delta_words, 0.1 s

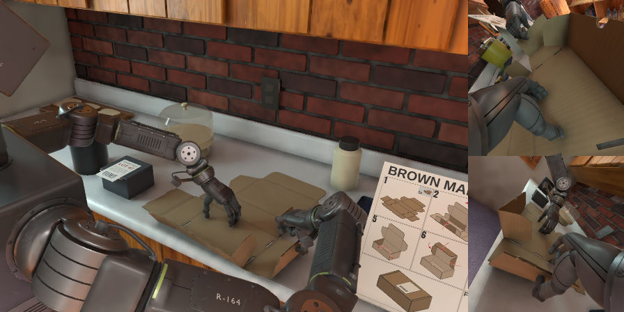R 128 621 760, -11 98 17, -55 -21 81, 29, tips 13 11 91, 13 68 91, 5 36 62, -8 34 56, -18 33 50. L -40 675 930, 1 100 0, -88 1 47, 65, tips 13 0 104, 18 -77 105, 3 -79 105, -10 -81 102, -23 -81 89. Base. Camera 1589, 0 46 89, 100 0 0

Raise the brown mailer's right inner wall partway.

R left 30 up 26 away 28 tipaway 0 close 1t500500500i500500500m500500500r500501499l500500500 L left 2 down 13 tipleft 1 open 2t499500500i500498500m500499500r500500500l500500500 B500500500
